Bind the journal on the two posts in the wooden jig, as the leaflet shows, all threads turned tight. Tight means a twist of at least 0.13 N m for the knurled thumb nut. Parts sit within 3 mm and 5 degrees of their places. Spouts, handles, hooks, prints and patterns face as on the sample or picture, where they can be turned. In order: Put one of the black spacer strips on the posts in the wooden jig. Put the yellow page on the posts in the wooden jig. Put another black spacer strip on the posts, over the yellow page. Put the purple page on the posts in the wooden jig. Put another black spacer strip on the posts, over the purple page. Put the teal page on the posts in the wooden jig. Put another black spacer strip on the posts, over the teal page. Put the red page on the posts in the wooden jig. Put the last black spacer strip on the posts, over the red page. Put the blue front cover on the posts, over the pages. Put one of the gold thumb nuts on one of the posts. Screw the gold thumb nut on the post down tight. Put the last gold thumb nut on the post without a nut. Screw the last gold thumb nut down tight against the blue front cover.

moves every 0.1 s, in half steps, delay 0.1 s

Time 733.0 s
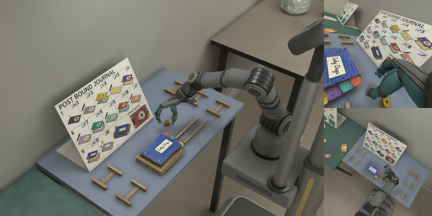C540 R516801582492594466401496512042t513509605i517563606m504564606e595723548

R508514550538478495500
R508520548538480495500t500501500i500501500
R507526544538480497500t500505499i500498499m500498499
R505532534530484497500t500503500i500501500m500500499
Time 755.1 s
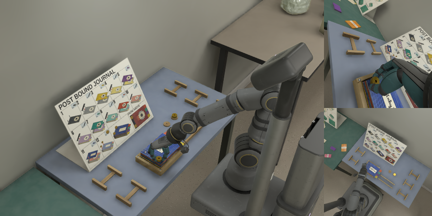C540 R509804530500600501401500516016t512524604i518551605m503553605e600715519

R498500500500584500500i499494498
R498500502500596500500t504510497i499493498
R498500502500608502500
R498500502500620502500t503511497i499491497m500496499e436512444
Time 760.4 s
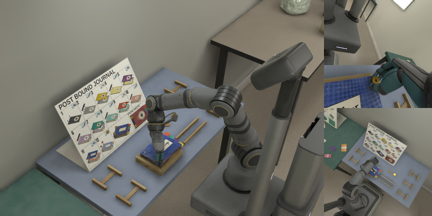C540 R509804530500600500495500400017t513525604i518555605m503554605e562720517

R500500500500626500500t501513496i499492497m500494498
R500500500500626500500m500495498
R500500500500624500500i500493498
R498500502500620502500
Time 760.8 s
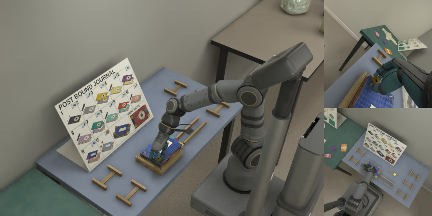C540 R509804529501600500433501425016t512525604i517554605m503554605e583714524

R498498502500612502500
R496498502502598502500
R496498502502586502500
R496500500500578502500
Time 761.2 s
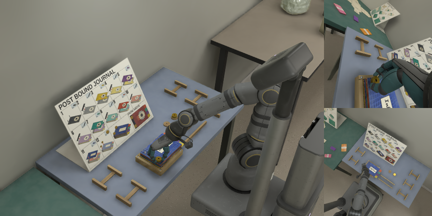C540 R509804529501600500400501491016t512526604i518554605m503554605e599715526

R498500500500578500500e497502422
R498500500498578500500
R496500502500582500500
R496500502500592502500
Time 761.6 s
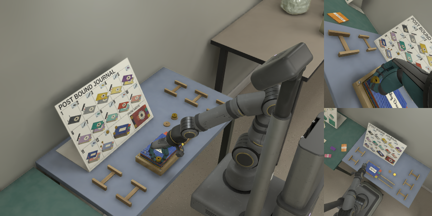C540 R509804529500600500407500537016t512525604i518554605m503554605e600715512

R496500504500606500500
R498498504500616502500e440514440
R498498504500624502500e424516451
R498498502500626502500
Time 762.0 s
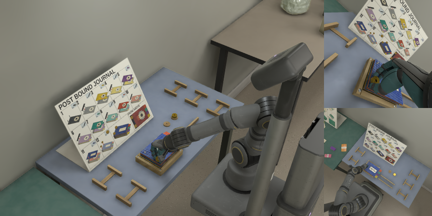C540 R509804530500600500448500585016t512525604i518554605m503554605e593717500

R498500502500626500500
R500502502498624500500
R500504502498620500500t502511497
R500504500498602500500t501505499i500497499m500498499
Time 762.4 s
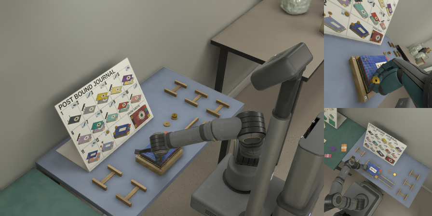C540 R509804530500600501521499598016t512525604i518554605m503554605e578722490

R500502500498574500500t500499500i500501500m500501500
R500498502498534500500t500499500
R500496502498494500500t500498500i500502500m500502500
R500496502498452500500t500498500i500502500m500502500
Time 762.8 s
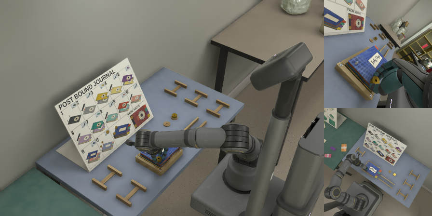C540 R509804530500600500558500582020t512523604i518556605m503556605e566730484

R500498500500416500500t500497500i500504500m500504500e569456528
R500498500500392500500i500502500m500503500
R500498500500380500500t500497500
R500500500500376500500t501498500i499501500
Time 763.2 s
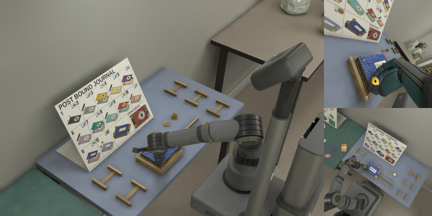C540 R508803530500600500511500599026t512521604i518559605m503559605e576724488

R502504498500374500500
R502506496500374498500
R502504496500374500500t500499500
R502500498500386500500
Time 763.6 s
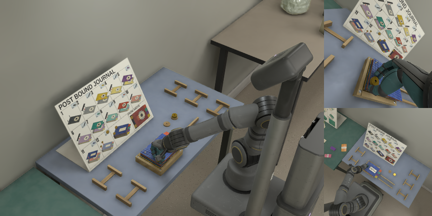C540 R509804530501600500439501579028t513519604i518560605m503560605e592717500

R502498502500400502500
R500498502500412502500e525490575
R500498504500418500500e513492578
R500500504500420500500
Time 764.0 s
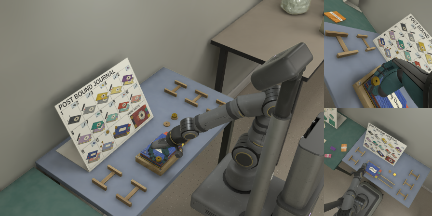C540 R509804529500600500405500530028t513519604i517560605m503560605e600715511

R500500504500420500500e496500574
R500500504500414500500
R500500504500400500500
R500498504500388502500
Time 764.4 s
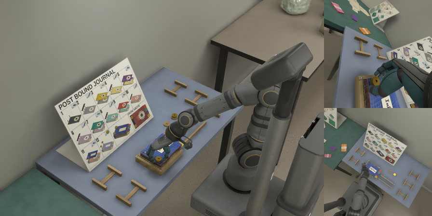C540 R509804529501600500401501487029t513519604i517560605m503560605e599715524

R500498504498378502500
R500498506500374502500
R498498506500374502500
R498498504498374502500
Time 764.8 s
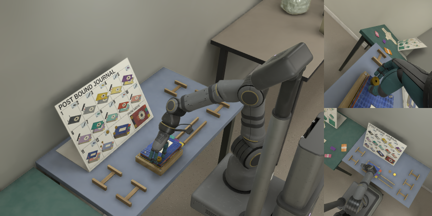C540 R509804530501600501440501420029t513519604i517560605m503560605e584714524

R500500502498374500500
R502500502498374500500
R502500502498376498500e417542483
R502500502498390498500t500504500i500496500m500495500
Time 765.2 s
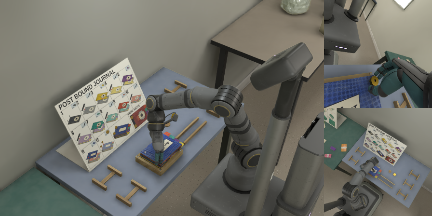C540 R509804530499600501503501400029t513519604i517560605m503560605e562720517

R500502502498414498500
R500502502498444500500t500504500i500496500m500495500
R502500502500470500500t500504500i500496500m500494500
Rt500501500i500496500m500494500
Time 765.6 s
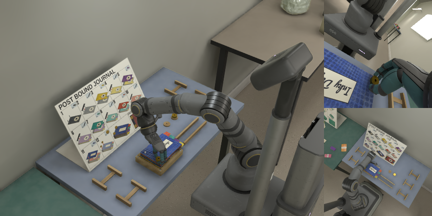C540 R509804530500600500558500419020t513522604i517556605m503555605e554725515

Rt500498500i500495500m500499499
R500500502t500502500i500499500m501498499
Rt500508499i500497499m501497499
R500500502500506500500t501512497i500495498
R500500502500520500500t500510497m500496498
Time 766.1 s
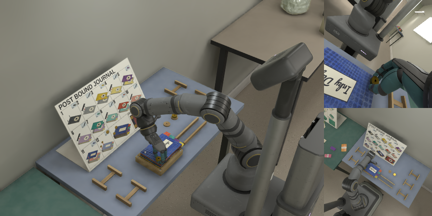C540 R509804530500600500561500421019t513522605i518554606m503553606e553726515

R500502502500542500500t500510497i500494498m500494498
R502500500500574500500e528482505
R502500500500600500500
R500500500500616500500
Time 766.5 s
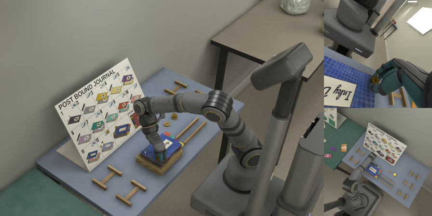C540 R509804530500600500541500409017t513524604i518553605m503553606e556724516

R500500500500624500500
R500500500500626502500
R500500500500626502500t501512497i499494498m500494498
R500500500498626500500t502514496i499493498
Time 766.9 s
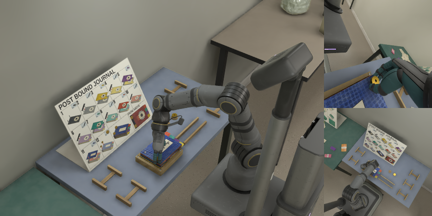C540 R509804530500600501470501405017t513523604i518553605m503552606e570717519

R500500500498624500500
R500500500500620500500m500493497
R498500500502614502500
R496498502502602502500
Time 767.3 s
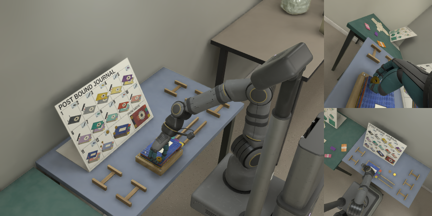C540 R509804529501600500413501451016t513524604i518553605m503552606e593714528

R498498502500588502500
R498500502500580500500
R498500500500578500500t501512497m501494498e497500424
R498500500500578500500t501510498i500494499
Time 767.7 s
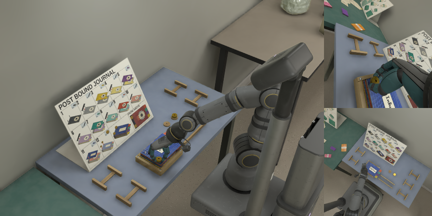C540 R509804530500600500400500507016t513524604i518553605m503552606e600715520

R498500500500578502500
R496500502500590500500t501512497i500494498
R496500502500606500500t501513496i499493497
R496500502500620500500t502514496m501493497
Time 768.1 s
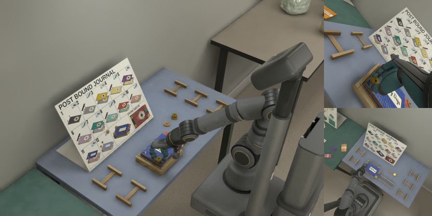C540 R509804530500600500415500552016t513524604i518552605m503552606e598716506

R498498502500626502500e424514455
R498498502500626502500i500493498e416526445
R500498502500626502500
R500502500500624500500
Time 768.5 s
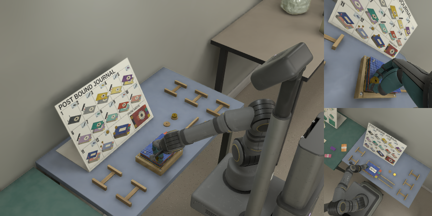C540 R509804530500600500473500596016t513524604i517552605m504552606e586718496

R500504502498622500500t501513496
R500504502498604498500t501506499i500497499m500497499
R500502502498578498500t500499500i500501500m500501500e433536484
R500498502498536500500
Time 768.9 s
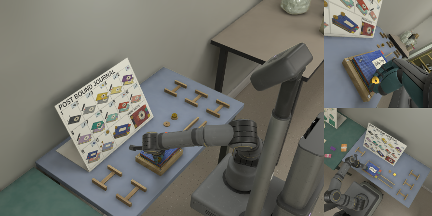C540 R509804530500600501544500590016t513523604i518552605m504552606e570728485

R500496502500498500500t500498500i500502500m500501500
R500496502500454500500t500498500i500502500m500502500
R500496502500418500500t500497500i500503500m500503500
R500496502500392500500t500496500i500504500m500506499e592444547
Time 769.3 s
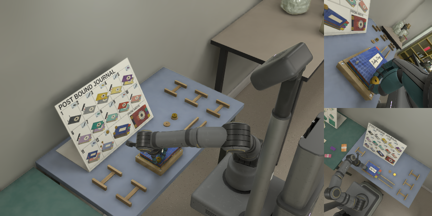C540 R508804530500600500550500586021t513521605i518555605m504555606e568729485

R502498502500378500500t500498500i500504500
R500502500500374500500
R502504498500372498500m500501500e592466563
R502506496500374498500
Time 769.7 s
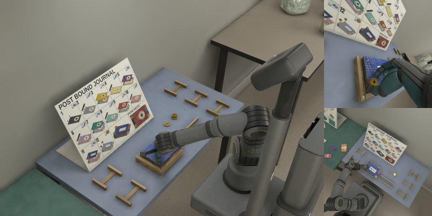C540 R508803530500600500483500599029t512519604i518559605m504560605e584719495

R502502496500376500500
R502500498498384502500
R502498500498398502500
R500498502500412502500e525490577
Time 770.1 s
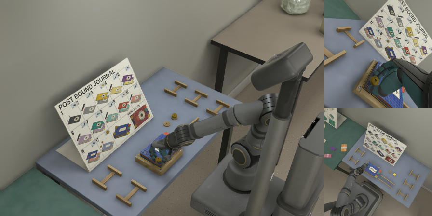C540 R509804529501600500426501567029t512519604i518560605m504560605e597716504

R500498504502418500500e513494576
R500498506502420500500
R500500506500420500500
R500500504500416500500e486500568
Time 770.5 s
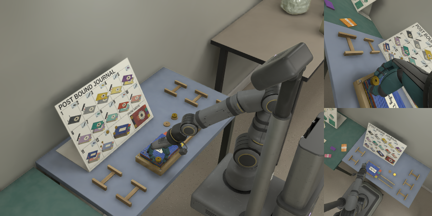C540 R509804529500600500401500512029t512519604i518560605m504560605e600715518

R502502502500402500500
R500500502500388500500
R498498504498378502500
R498496506498374502500
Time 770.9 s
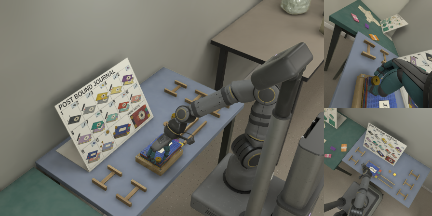C540 R510804529502600500410502457029t512519604i518560605m504560605e595714528

R498496506500376504500
R500498504498382502500t500503500i500498500m500497500
R502502502498404500500t500505500i500496500m500495500
R502502502498432500500t500505500i500496500m500495500
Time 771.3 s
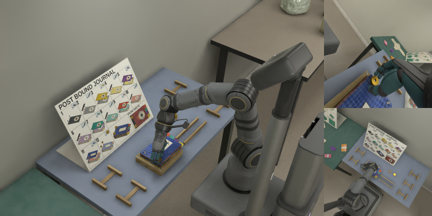C540 R509803530500600501463501407028t512519604i518559605m504560605e572716519

R502502502498462500500t500505500i500496500m500495500
Rt500504500i499500500m500495500
Rt500500499i499500500m500499500
Rt500505499i500496499m500498499
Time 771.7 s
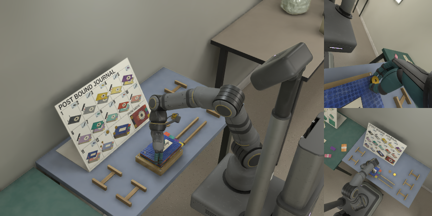C540 R509804530500600500494500400019t513524605i518556605m504555606e563720517

Rt501509497i500492498m500497498
R502500500500502500500t500505499i500496499m500498499
R502500500500516500500t500506499i500496499m500498499
R500500500500534500500t500507498i500496499m500497499
R500500500500566500500t501508498i500495499
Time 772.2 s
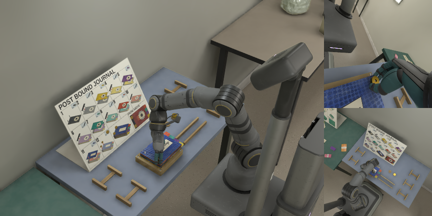C540 R509804530500600500493500400018t513524604i518555605m503554605e564719517

R500500500500596500500t502509498
R500500500500618500500i499495499m500497499
R502502500500626498500t502510498i499494499m500496499
R500502500500626498500t502511497i499493498
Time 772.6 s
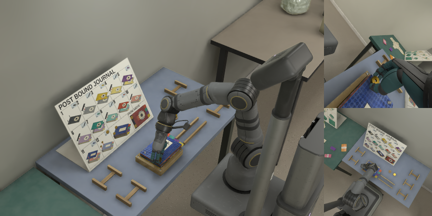C540 R509804530500600500444500417017t512525604i518555605m503554605e579715522

R498500500500622502500t502512496i499491497m501495498
R498500502502608504500
R498498502502594504500
R498498502500582502500
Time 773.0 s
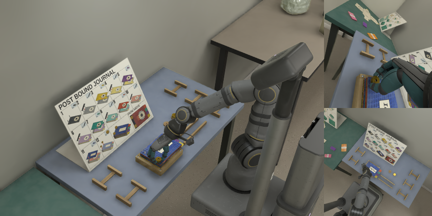C540 R509804529501600500403501476016t512525604i518555605m503554605e598715527

R496500500500578500500
R496500500498576500500e491504418
R498500500498576500500
R498500502500580500500
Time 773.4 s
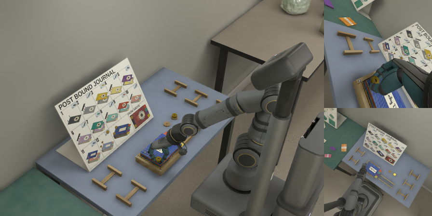C540 R509804529500600500403500524017t512525604i517554605m504554605e600715514

R498500502500594500500
R498500502500610500500
R498500502500620502500
R498500502500622502500t502511497i500493498m500496499
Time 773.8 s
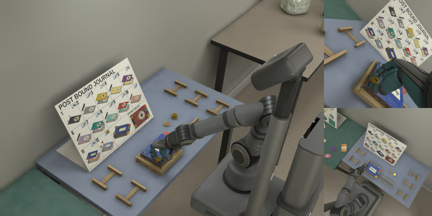C540 R509804530501600500430500571017t512525604i517554605m504554605e595717500

R498500502500602502500t501505499i500497499m500498499
R498500502500574500500t500499500i500501500m500501500
R500500502500530500500m500501500e474504497
R500496500498490500500t501499500i500502500m500502500
